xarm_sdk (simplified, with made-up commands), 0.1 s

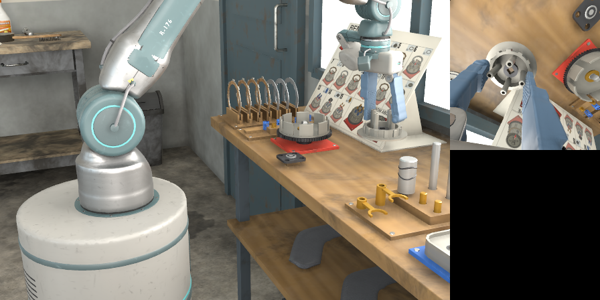R 613 -120 98, 1 1 -100, -20 98 1, 63. Base. Camera -291 -1059 437, 46 83 -31, 87 -49 -3
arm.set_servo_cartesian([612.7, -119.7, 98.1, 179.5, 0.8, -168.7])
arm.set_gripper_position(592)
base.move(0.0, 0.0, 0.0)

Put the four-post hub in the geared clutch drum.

arm.set_servo_cartesian([600.4, -67.5, 114.7, 179.3, 0.6, -191.6])
arm.set_gripper_position(500)
